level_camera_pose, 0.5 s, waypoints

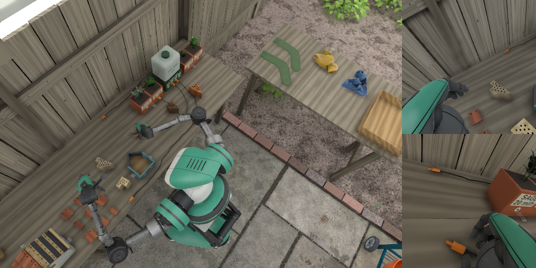R -297 1662 757, -22 97 -9, -34 1 94, 17, tips 17 24 106, 17 70 107, 6 43 74, -10 40 66, -22 39 60. L -435 1371 340, 15 97 17, 78 -1 -62, 96, tips 15 12 123, 21 -106 124, 4 -106 125, -13 -107 122, -28 -104 102. Base. Camera 1678, 7 91 42, 100 -8 0
R426915439478597491466501594017t500500500i500500500m500500500r500500500l500500500 L391843335515597517578499438096t500500500i500500500m500500500r500500500l500500500 B500500500

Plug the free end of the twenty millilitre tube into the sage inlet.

R424921437478597491464501593017t500500501r500500499
